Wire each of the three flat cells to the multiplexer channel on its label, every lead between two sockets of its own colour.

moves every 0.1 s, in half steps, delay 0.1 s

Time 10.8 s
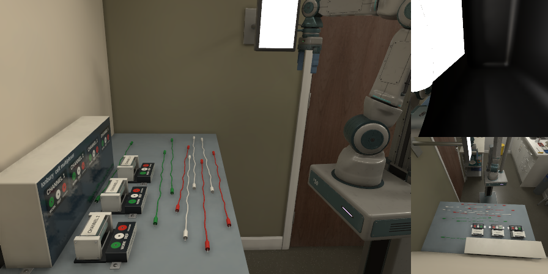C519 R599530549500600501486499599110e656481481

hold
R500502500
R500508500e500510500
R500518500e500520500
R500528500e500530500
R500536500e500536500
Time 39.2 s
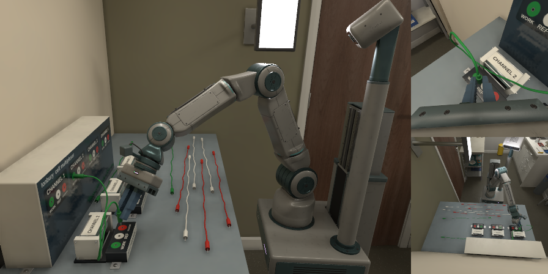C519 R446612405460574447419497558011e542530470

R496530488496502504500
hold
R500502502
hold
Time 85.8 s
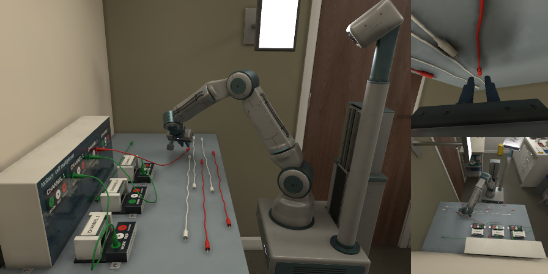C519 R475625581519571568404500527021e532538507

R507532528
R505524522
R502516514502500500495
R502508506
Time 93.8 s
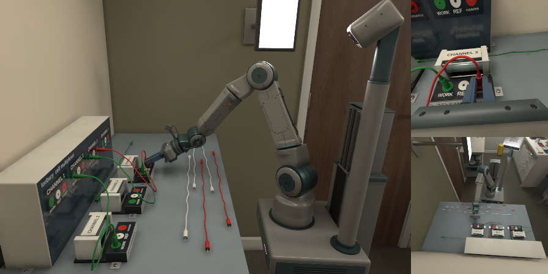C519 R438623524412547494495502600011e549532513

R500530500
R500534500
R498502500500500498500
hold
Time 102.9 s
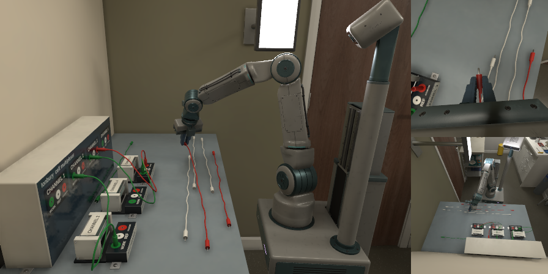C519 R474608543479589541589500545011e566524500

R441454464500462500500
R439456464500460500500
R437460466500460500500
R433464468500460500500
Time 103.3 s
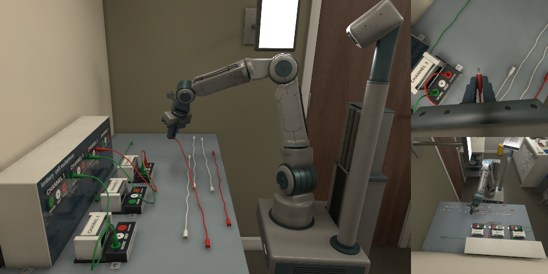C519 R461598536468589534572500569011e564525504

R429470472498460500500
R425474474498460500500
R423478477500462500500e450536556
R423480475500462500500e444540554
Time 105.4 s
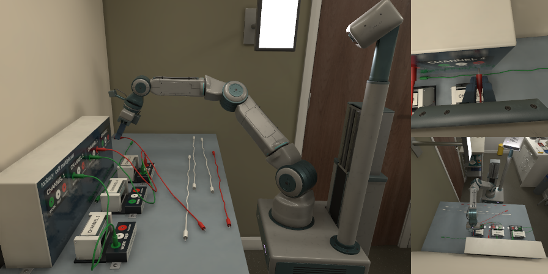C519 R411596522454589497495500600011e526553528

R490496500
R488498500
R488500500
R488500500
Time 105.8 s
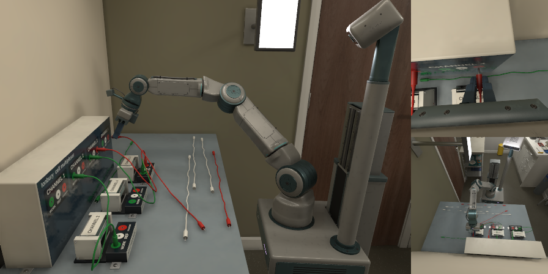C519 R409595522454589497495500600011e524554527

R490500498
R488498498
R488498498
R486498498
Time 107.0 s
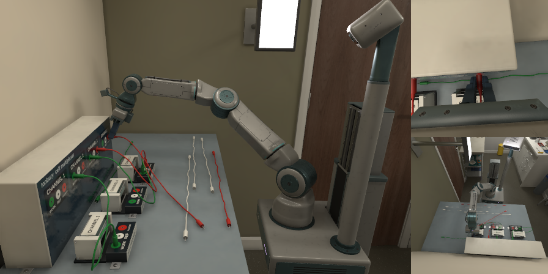C519 R405595522457590498495500600011e517559524

hold
hold
R498502498
hold
R500502498
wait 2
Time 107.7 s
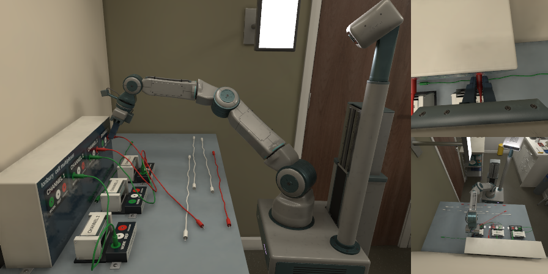C519 R405595522456590498495500600011e518558524

R500502498500500500510
R500502498500500500509
hold
hold
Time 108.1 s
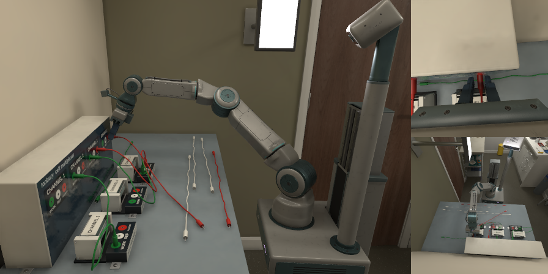C519 R405596521456590498495500600020e518558524

R506490504500500498500
R520474503500502496500
R540460497500508492500
R564452488499514484500
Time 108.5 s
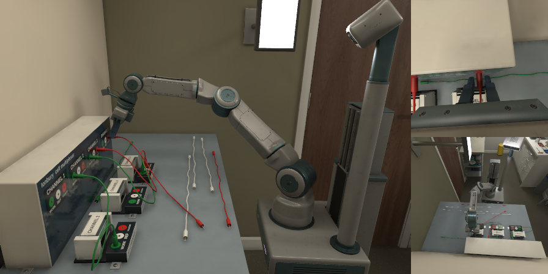C519 R407593522457590498496500600020e519557524

R581458475499520478500
R591470465499524474500
R597482457497526470500e535462481
R596490451495526470500e533466483
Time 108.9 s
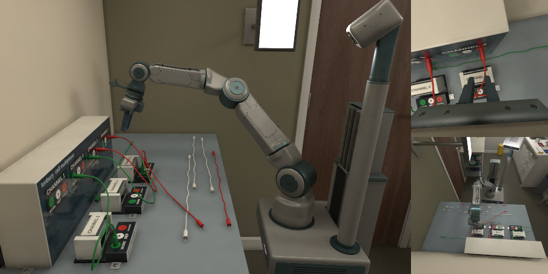C519 R423585517470595502509501600020e526547519

R596498447495526470500e533468481
R594506439493526470500e531470481
R586518433491526470500
R578530429489526470500
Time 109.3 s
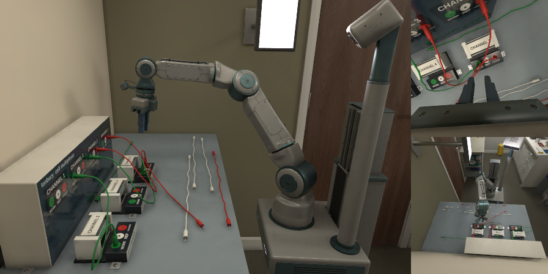C519 R441584507489599503526500597020e534540515

R570540426489526470500
R559548422487526472500
R549554422485526474500
R545558420485524474500e488508502
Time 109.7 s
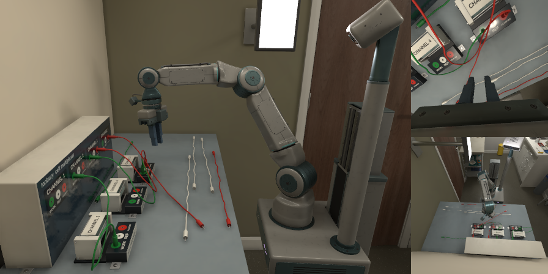C519 R458592489512599493546500589020e537537512

R545556420483524475500e488510506
R549554420481526477500e492506506
R553548420481526477500
R557542422479526479500
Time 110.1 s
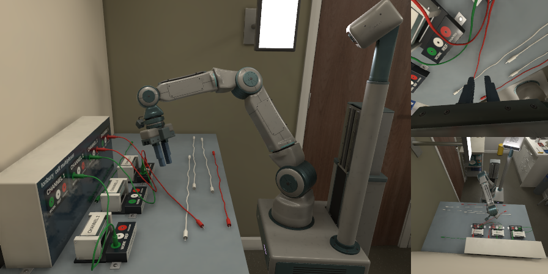C519 R466603474526595480560500580020e535538512

R561538422479526479500
R566532424477526481500
R564534426477526483500e516496513
R560538432477524483500
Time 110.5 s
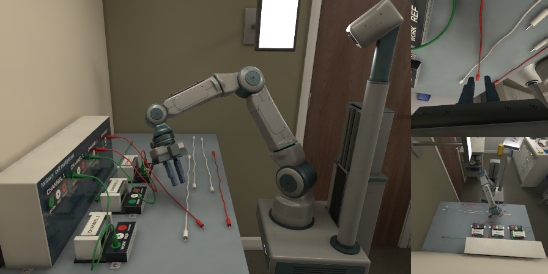C519 R481613455536584458576500565020e538537513

R546540444480520487500
R529540459484516491500
R515530477490512494500
hold
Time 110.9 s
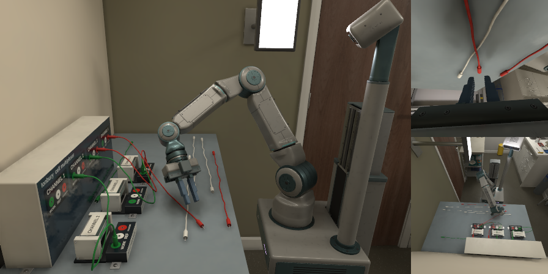C519 R491621442536573442585500553020e538538516

R502502500
R500500500
hold
R504508494498500500500
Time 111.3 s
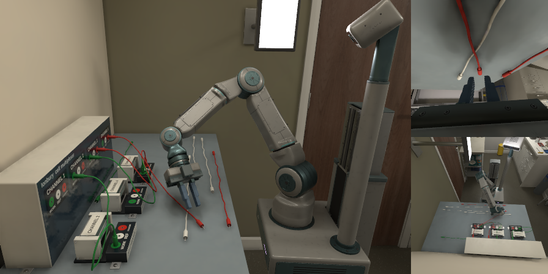C519 R492623441535571439586500550020e538539517

R511520482
R517530471
R519534469
R515530475500502500500
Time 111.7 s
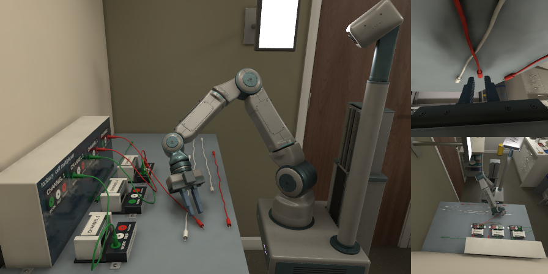C519 R494627437536571439586500550020e536540517

R509522484
R506514490500500500496
R504510494
hold
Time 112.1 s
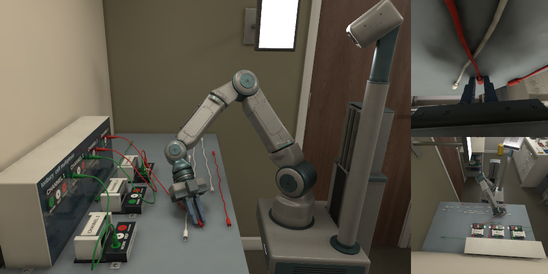C519 R496632434535571439587500550016e533541516

hold
R502506498502500500484
hold
hold
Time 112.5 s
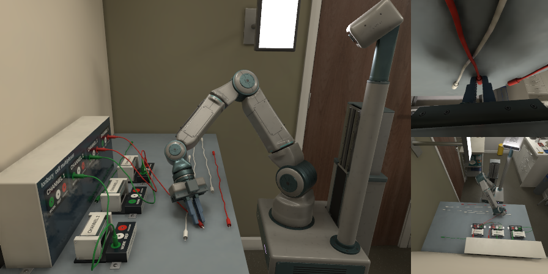C519 R496632434535571439587500550011e533541516

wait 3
R502504498
R502502498500500500500
R500494498
R496480502
R490462506e518490499
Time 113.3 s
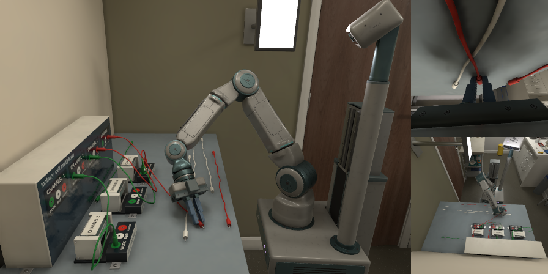C519 R496631433535571439587500550011e533541516

R486450508e522486499
R488456506e518488497
R494478504
R500494502
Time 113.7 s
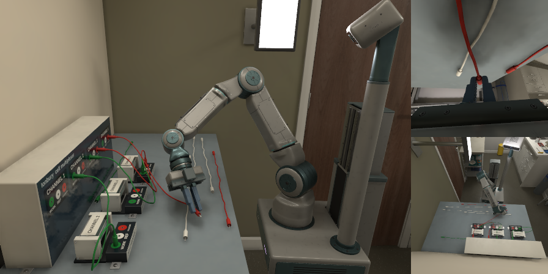C519 R494622435535571439587500550011e537538515

R500500500
hold
hold
R500490502508498506500
R496478506516494509500
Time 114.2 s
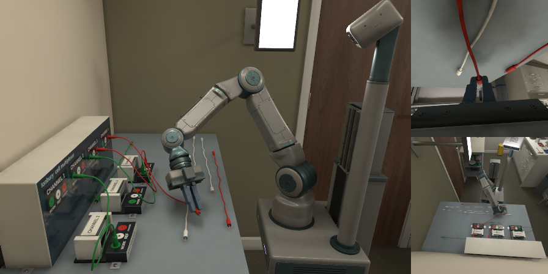C519 R494622435535571439587500550011e537538515

R486472510523490515500
R475476521527488517500
R465480527529488519500
R459486531529486521500
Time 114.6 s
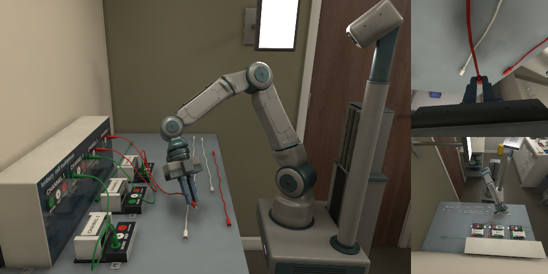C519 R490616438530584455583500556011e542533507

R457492535529486521500
R459492539529488523500
R463490543529488523500
R470488547527486523500
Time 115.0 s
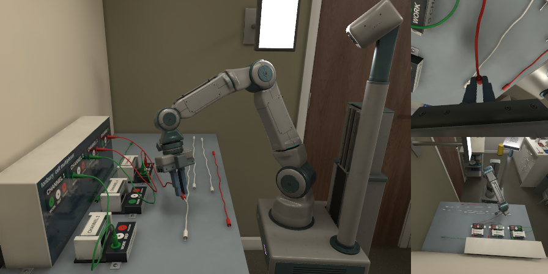C519 R481614446519596477577500564011e544531500

R472488549527486525500
R472488549527486527500
R465488543525486527500
R457490537525488525500e512494490
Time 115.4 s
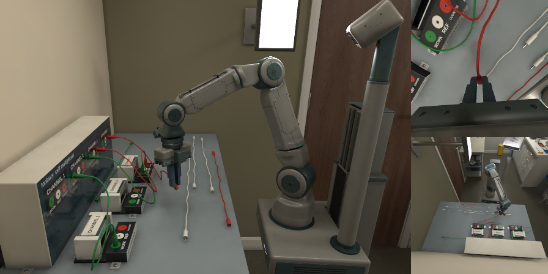C519 R475612457502600498570500572011e549527495

R451490530525488527500e502498492
R449490524523486527500
R447490522523486529500
R445492520523488529500
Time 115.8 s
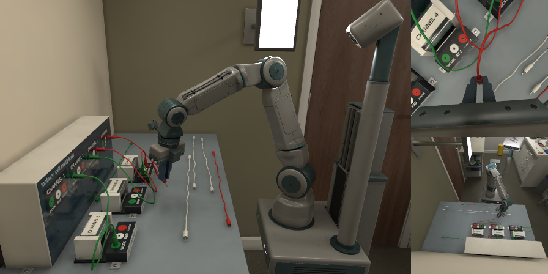C519 R466610462484598513563500577011e550527493

R445494518521488529500
R444496516519486529500
R444498516519486531500
R446504516519488531500
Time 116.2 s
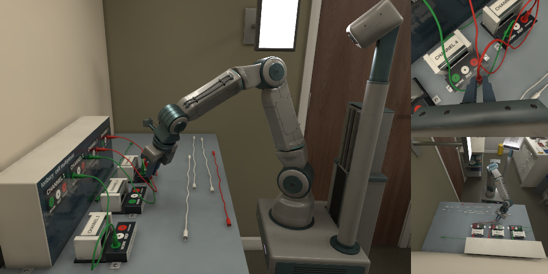C519 R452609467459588526554500584011e550527490

R450514516519488531500
R456522515517488529500
R468534511511492520500
R480540507504494512500
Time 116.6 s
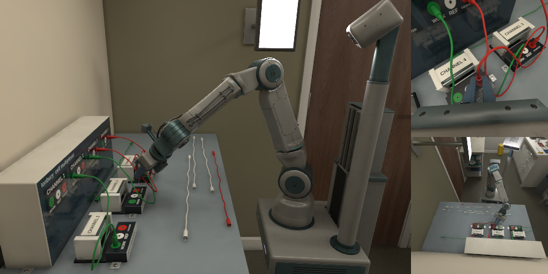C519 R442612470440573532547500588011e547528488

R490528504502498506500
hold
hold
R500500502
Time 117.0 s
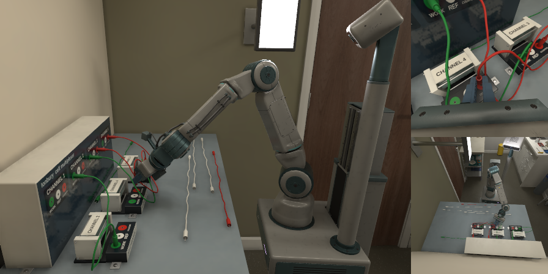C519 R440617470437570532546500589011e543529488

hold
hold
hold
R500500502
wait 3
R500502500
R502506500500500502500
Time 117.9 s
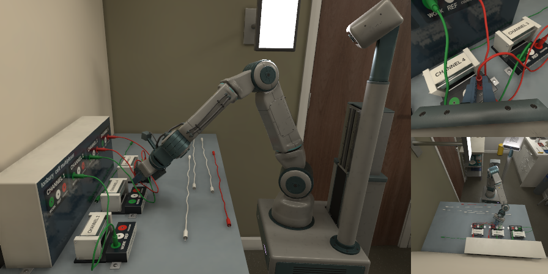C519 R440617471437570532546500589011e543529488

R502510502
R502510500
R500512500
R500512500
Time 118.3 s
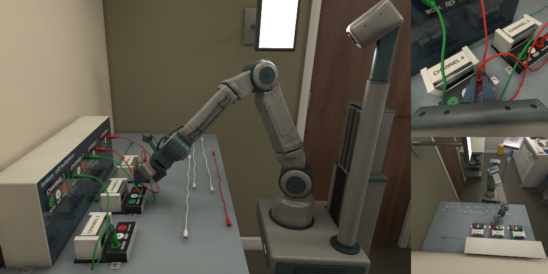C519 R441619471436570532546501589011e542529488

R500512500
R500512500
R500512502500500500500
R500514502
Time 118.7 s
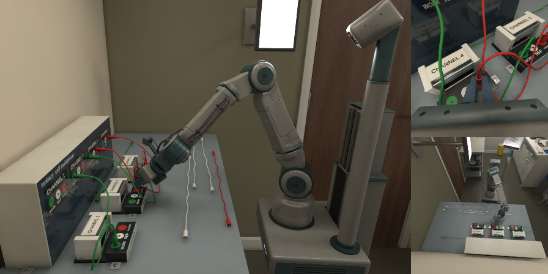C519 R441621471436569532546501589010e541530488

R500518502
R500518502
R500520502
R500524502
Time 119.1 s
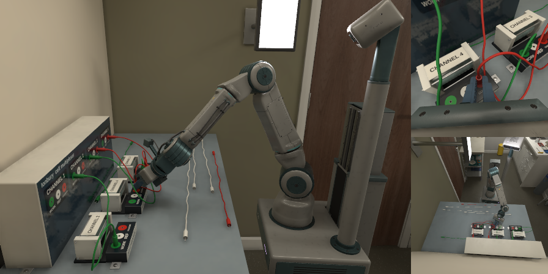C519 R441623471435568533546501589011e540530488

R498528502
R498528502498500498500
R498528502
R498502500500500498500
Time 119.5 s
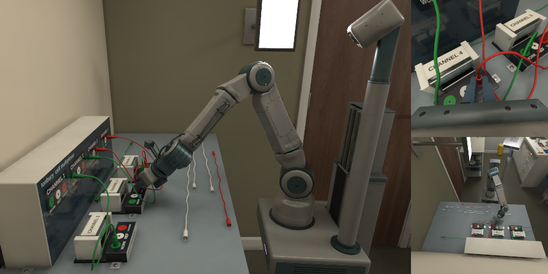C519 R441624471433567533546502589011e539531488

hold
R498502500
hold
hold
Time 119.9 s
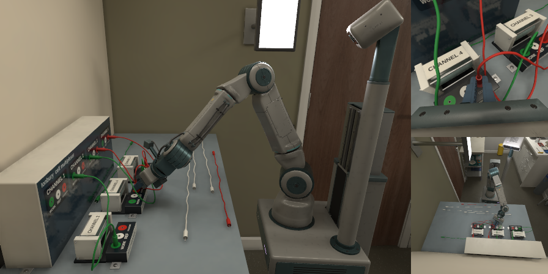C519 R441624471434568533546501589011e540531488

R498500500
hold
hold
R498500500500500502510
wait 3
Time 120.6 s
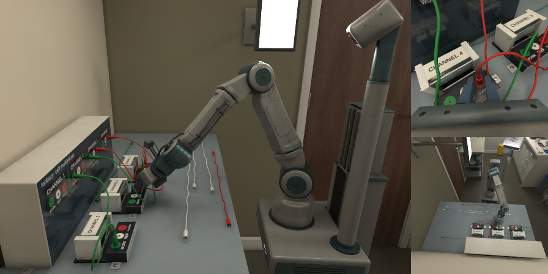C519 R440624471434568533546501589021e540531488

R508492496
R520476491
R535456483500496498500
R547440478498492498500
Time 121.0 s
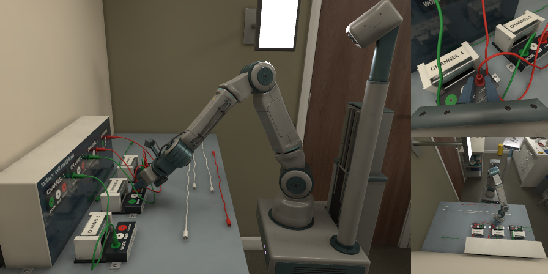C519 R442622470434568533546501589021e542529487

R547438478498482498500
R541446481498470496500
R532458487498464492500
R528462491500464492500
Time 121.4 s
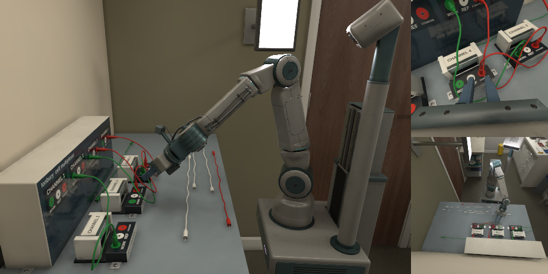C519 R452609465432569523533501594021e561523483

R526466493500466494500
R522468497500470496500
R520470501500472496500
R518472503500470494500
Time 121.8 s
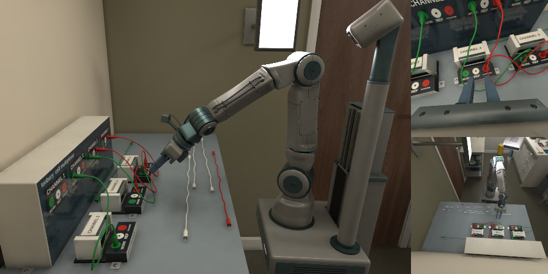C519 R457601464431572506509501600021e576521478

R518470507500470494500
R516470511500470496500
R521472517500466494500
R523476523502462494500
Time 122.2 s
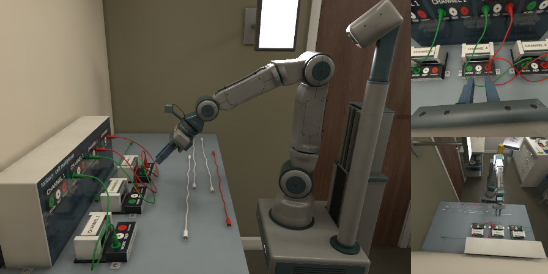C519 R461595466434574492488501599021e583521478

R525486531502460494500
R525498535502460494500
R525510533502460496500
R525522531504460496500
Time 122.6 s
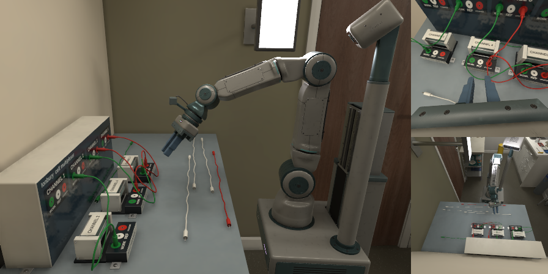C519 R466592472442577475461501592021e585521481

R525532529506460496500
R523536529506460496500
R523536527504462494500
R523536527504462494500
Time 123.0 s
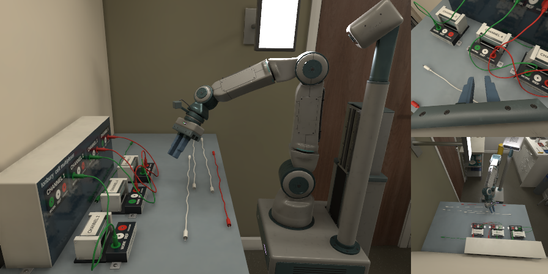C519 R472598479454580461436500577021e580521483

R523536529506462496500
R523534531506462498500
R525530533506460498500
R525528535506460498500
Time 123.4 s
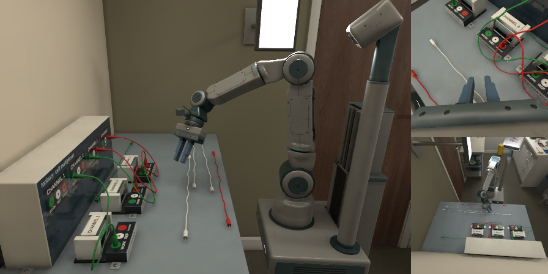C519 R477605485469583453417500555021e572522486

R527524537506462498500
R529520539508462498500
R529518541508462498500
R527522537506462498500
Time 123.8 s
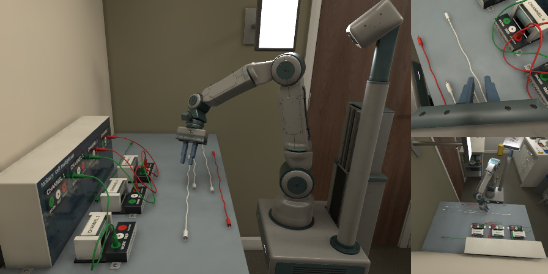C519 R483610493484585450404499529021e565523488

R523530525506464498500
R516536513506466500500
R510534502506470500500
R506528498504478500500
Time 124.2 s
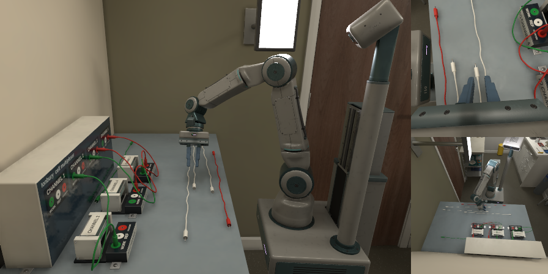C519 R488617499499587451400500502021e558524491

R502516496502488500500
hold
hold
hold
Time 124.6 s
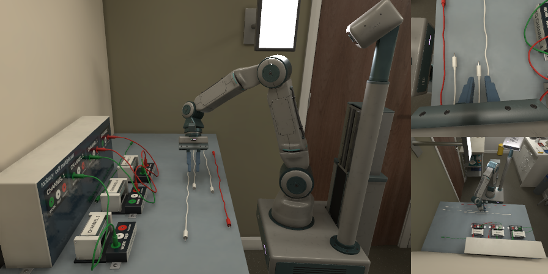C519 R488620498504588453400500491021e555525491

hold
hold
R500500498
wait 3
R502518490500502500500
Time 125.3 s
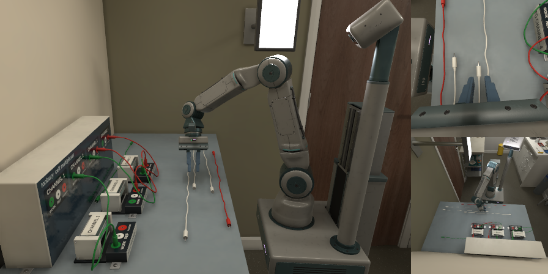C519 R488620498504588453400500491021e555525491

R503536480500504500500
R503544476500506500500
R501542480500506500500
R501534484
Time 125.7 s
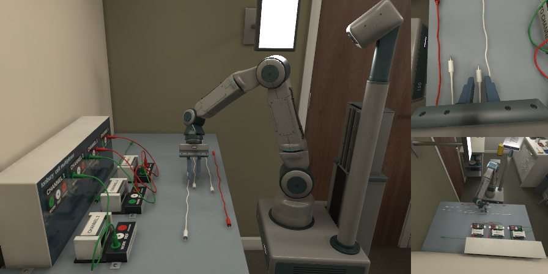C519 R489628494502588453400500495021e554525491

R502524488500500500495
R500514494
R500508498
hold
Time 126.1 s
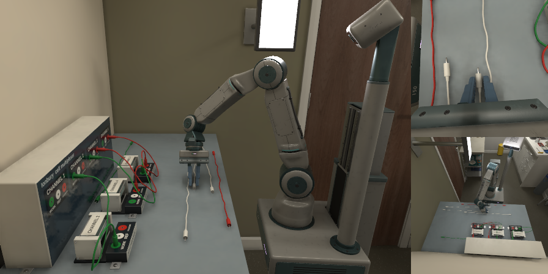C519 R489632492502588453400500495016e552526491

hold
R500500500500500500485
hold
hold
